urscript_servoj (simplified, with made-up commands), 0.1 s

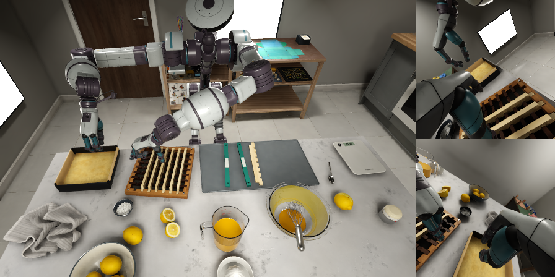R joints 119 89 -81 113 73 -68 35, 649 -539 179, 0 -1 -100, 99 -14 0, 15, tips 21 40 153, 30 75 154, 6 76 155. L joints 131 -1 -110 75 -44 42 135, 674 -346 92, 0 -5 -100, 18 98 -5, 85, tips 22 13 152, 21 -130 152, 8 -54 93. Torso joints 423. Base. Camera 1414 -140 913, -71 8 -70, 10 99 0
right: servoj([2.0711, 1.5524, -1.4064, 1.9726, 1.2753, -1.1846, 0.6066])
right: rq_move(223)
right: set_thumb([0.021, 0.040, 0.153])
right: set_index([0.030, 0.075, 0.154])
right: set_middle([0.006, 0.076, 0.155])
left: servoj([2.2831, -0.0164, -1.9153, 1.3029, -0.7742, 0.7307, 2.3525])
left: rq_move(73)
left: set_thumb([0.022, 0.013, 0.152])
left: set_index([0.021, -0.130, 0.152])
left: set_middle([0.008, -0.054, 0.093])
set_torso([0.423])
set_base([0.000, 0.000, 0.0000])

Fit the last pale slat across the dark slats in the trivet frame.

right: rq_move(224)
left: set_index([0.021, -0.130, 0.153])
set_base([0.000, 0.000, -0.0001])
